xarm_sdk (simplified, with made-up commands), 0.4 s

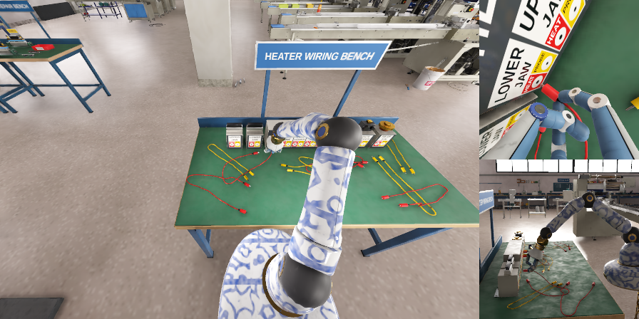R 684 -38 44, 44 -2 -90, -90 0 -44, 16, tips 0 28 102, 7 4 142, -10 5 143. Base. Head 0 49. Camera 18 151 711, 66 0 -75, 0 -100 0
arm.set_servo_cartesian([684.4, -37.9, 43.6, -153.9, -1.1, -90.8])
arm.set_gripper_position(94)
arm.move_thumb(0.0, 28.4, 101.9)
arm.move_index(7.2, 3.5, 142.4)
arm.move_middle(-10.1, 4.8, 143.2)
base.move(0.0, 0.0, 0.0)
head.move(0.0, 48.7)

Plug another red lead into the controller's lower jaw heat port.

arm.set_servo_cartesian([686.9, -37.9, 43.9, -153.9, -1.2, -90.6])
arm.set_gripper_position(6)
arm.move_thumb(0.0, 28.2, 102.5)
arm.move_index(-3.4, 1.3, 136.1)
arm.move_middle(0.8, 3.6, 138.3)
